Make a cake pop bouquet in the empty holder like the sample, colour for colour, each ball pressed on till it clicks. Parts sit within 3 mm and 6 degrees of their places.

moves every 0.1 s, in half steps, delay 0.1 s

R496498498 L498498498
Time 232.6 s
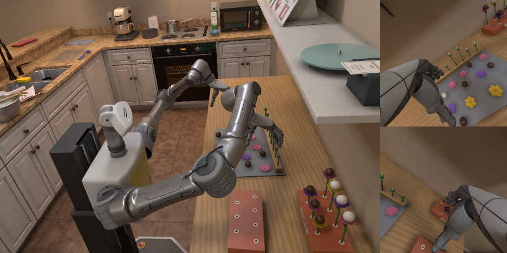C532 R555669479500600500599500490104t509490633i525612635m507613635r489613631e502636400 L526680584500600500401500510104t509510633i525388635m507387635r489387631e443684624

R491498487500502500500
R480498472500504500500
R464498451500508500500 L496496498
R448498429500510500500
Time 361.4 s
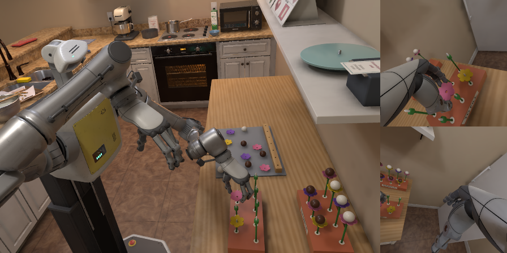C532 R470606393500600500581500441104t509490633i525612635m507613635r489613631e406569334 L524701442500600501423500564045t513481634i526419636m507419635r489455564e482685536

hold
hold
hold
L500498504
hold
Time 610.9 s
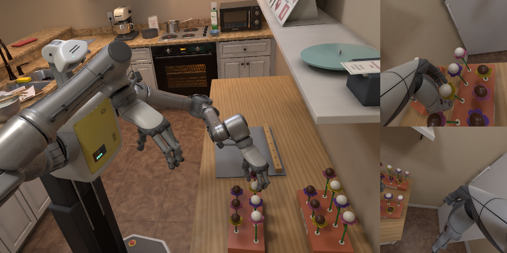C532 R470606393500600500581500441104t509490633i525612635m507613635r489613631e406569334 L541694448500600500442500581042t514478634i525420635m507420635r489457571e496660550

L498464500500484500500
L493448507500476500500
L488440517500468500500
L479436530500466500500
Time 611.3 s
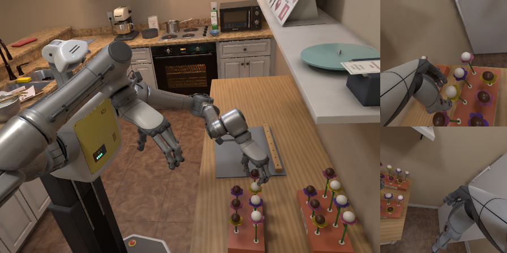C532 R470606393500600500581500441104t509490633i525612635m507613635r489613631e406569334 L541684450500600500429500570042t514478634i525420635m507420635r489457571e497658550

L472438542502466500500
L467440553502472500500
L463444559500482500500
L460450563502490500500
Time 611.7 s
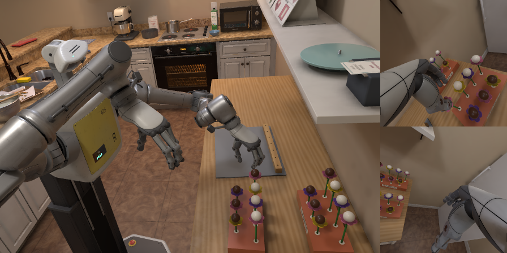C532 R470606393500600500581500441104t509490633i525612635m507613635r489613631e406569334 L534671460501600499416501554042t514478634i525420635m507420635r489457571e497655555

L460456563
L467466551
L477476536
L488488519
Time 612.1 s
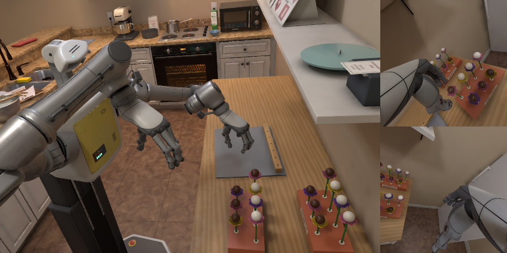C532 R470606393500600500581500441104t509490633i525612635m507613635r489613631e406569334 L527664470501600500415501553042t514478634i525420635m507420635r489457571e495651564

hold
hold
hold
hold
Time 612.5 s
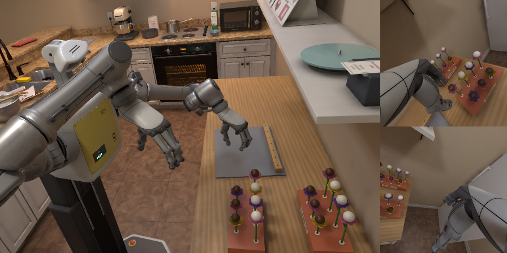C532 R470606393500600500581500441104t509490633i525612635m507613635r489613631e406569334 L527664471500600500415500553042t514478634i525420635m507420635r489457571e494650565

L501504494500508500500
L505510488500518500500
L510516483498524500500
L512520481498526500500
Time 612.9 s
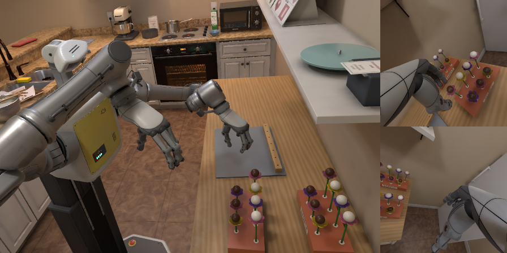C532 R470606393500600500581500441104t509490633i525612635m507613635r489613631e406569334 L529666469500600500421500562042t514478634i525420635m507420635r489457571e494651565

L512524477500530500500
L514526473500532500500
L517528471498534500500
L517530469498536500500
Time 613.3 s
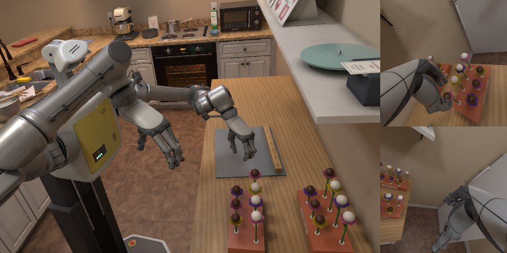C532 R470606393500600500581500441104t509490633i525612635m507613635r489613631e406569334 L532672463500600500438499579042t514478634i525420635m507420635r489457571e495652563

L519530468498538498500
L519530468498536498500
L519530468498536500500
L517530469500536500500
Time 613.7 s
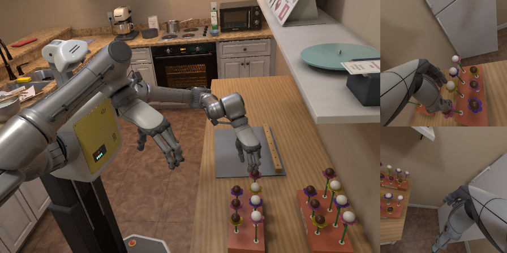C532 R470606393500600500581500441104t509490633i525612635m507613635r489613631e406569334 L536678457500600500459500591042t514478634i525420635m507420635r489457571e496653559

L517528471500534500500
L515526471498532500500
L514524475498530498500
L512522479500526498500
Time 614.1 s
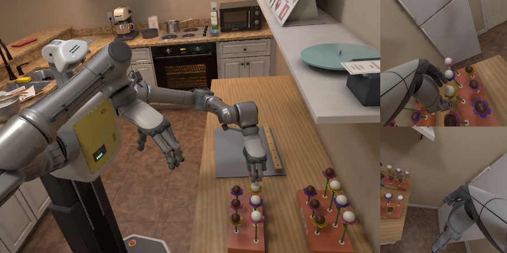C532 R470606393500600500581500441104t509490633i525612635m507613635r489613631e406569334 L541685450500600500487500599042t514478634i525420635m507420635r489457571e499653551

L510516483500520500500
L507512487500514500500
L503506494
L498500498498502498500
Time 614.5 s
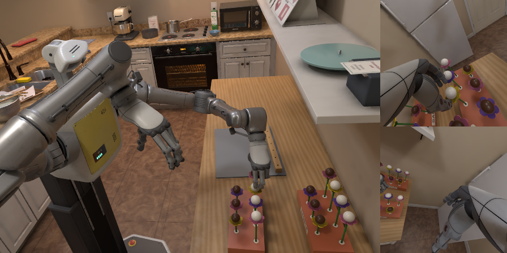C532 R470606393500600500581500441104t509490633i525612635m507613635r489613631e406569334 L543689447500600500498500600042t514478634i525420635m507420635r489457571e500653546

hold
L498498502500500500500
hold
hold
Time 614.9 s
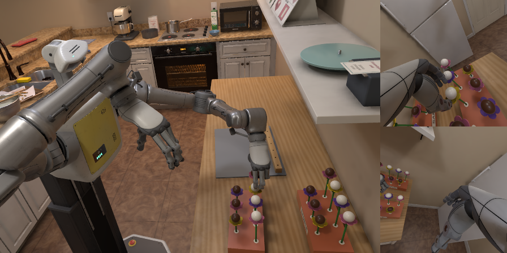C532 R470606393500600500581500441104t509490633i525612635m507613635r489613631e406569334 L543689446500600500498500600042t514478634i525420635m507420635r489457571e500653546

L500508502
L500520502
L500524504
L499520506
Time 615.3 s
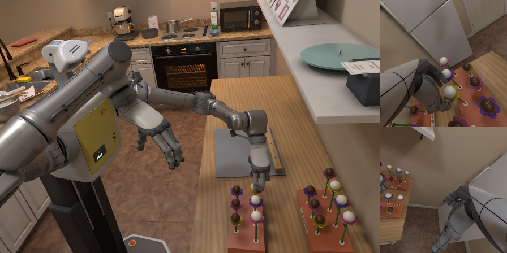C532 R470606393500600500581500441104t509490633i525612635m507613635r489613631e406569334 L543692447500600500498500600042t514478634i525420635m507420635r489457571e500655546

L499512510
L499504512
L499498510
hold
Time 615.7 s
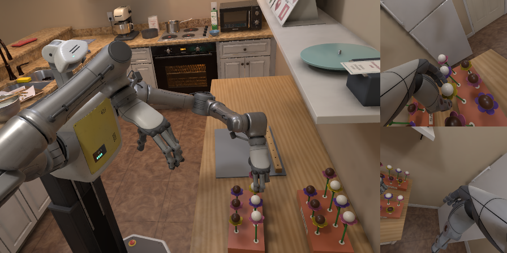C532 R470606393500600500581500441104t509490633i525612635m507613635r489613631e406569334 L543694448500600500498500600042t514478634i525420635m507420635r489457571e499655547

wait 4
L498498502
hold
hold
L498498502
hold
hold
L498498502
L498498504
hold
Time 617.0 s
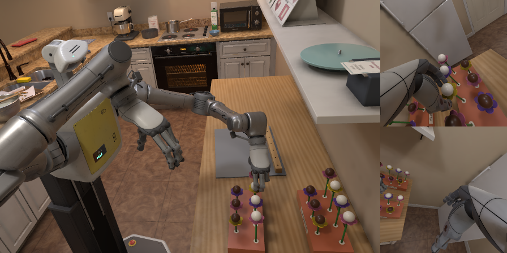C532 R470606393500600500581500441104t509490633i525612635m507613635r489613631e406569334 L543694449500600500498500600042t514478634i525420635m507420635r489457571e499655547

hold
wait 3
L498498498
L501494494
L500488496500496500500
